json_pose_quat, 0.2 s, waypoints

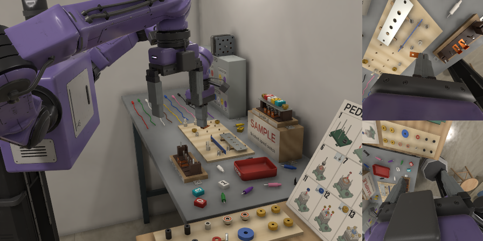R 410 -246 313, 1 0 -100, -76 -65 0, 94. L 469 169 111, 1 0 -100, -66 -75 -1, 1. Base. Camera 441 -968 545, -3 94 -35, 100 1 -6
{"right": {"position": [0.410, -0.246, 0.313], "rotation": [0.000, 0.908, -0.420, 0.003], "gripper": 0.094}, "left": {"position": [0.469, 0.169, 0.111], "rotation": [0.003, -0.937, 0.351, -0.002], "gripper": 0.001}, "base": [0.000, 0.000, 0.000]}

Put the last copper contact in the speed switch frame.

{"left": {"position": [0.443, 0.111, 0.111], "rotation": [0.000, -0.895, 0.447, 0.001], "gripper": 0.000}}
